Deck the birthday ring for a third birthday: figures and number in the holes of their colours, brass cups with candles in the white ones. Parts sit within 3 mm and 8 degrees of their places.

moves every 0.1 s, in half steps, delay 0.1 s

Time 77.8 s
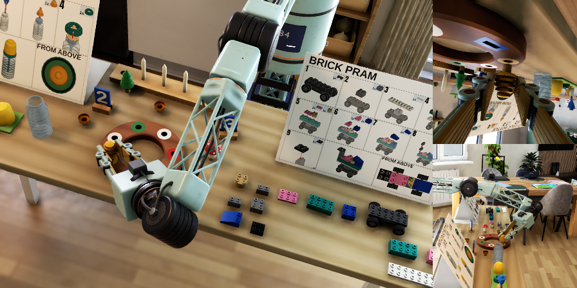C550 R457763461455537581413499451036e536701499

hold
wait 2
R499502501
hold
hold
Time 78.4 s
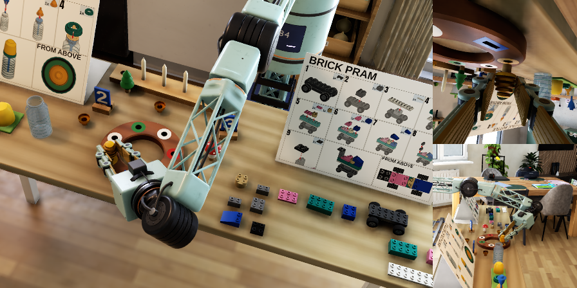C550 R457763461454537581413499451036e536701499

R500504500
R500506500
R500508500
R500508500
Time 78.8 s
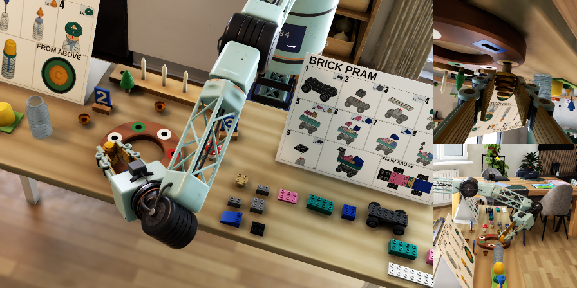C550 R457764461455537581413499451036e536701499

R500510500
R500510500
R500512500
R500498500
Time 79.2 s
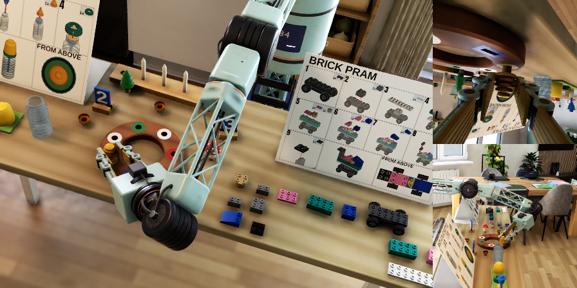C550 R457766461454537581413499451036e536703499

hold
hold
hold
hold
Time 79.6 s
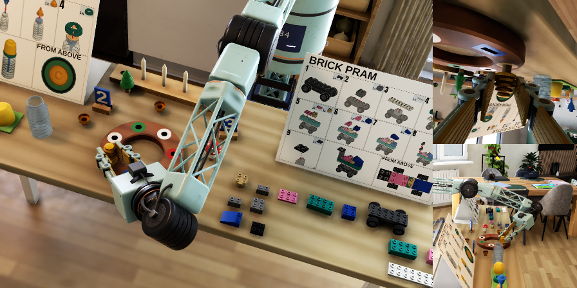C550 R457765461455537581413499451036e536703499

R499500501
hold
R501502501
R501504501
